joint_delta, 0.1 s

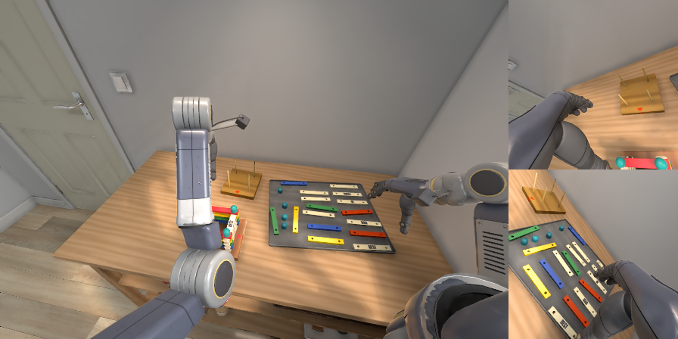R joints 95 53 -46 112 66 -102 -9, 352 -451 205, 0 0 -100, 100 0 0, 96, tips 15 -12 123, 21 106 124, 4 106 125, -13 107 122, -28 104 102. L joints -40 68 22 72 -35 -98 7, 600 -11 263, 0 0 -100, -100 0 0, 96, tips 15 12 123, 21 -106 124, 4 -106 125, -13 -107 122, -28 -104 102. Torso joints 535. Base. Camera 116 -23 627, 75 -19 -64, -24 -97 0

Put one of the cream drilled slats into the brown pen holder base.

R499501500499500500501500 L501501500498500500500500
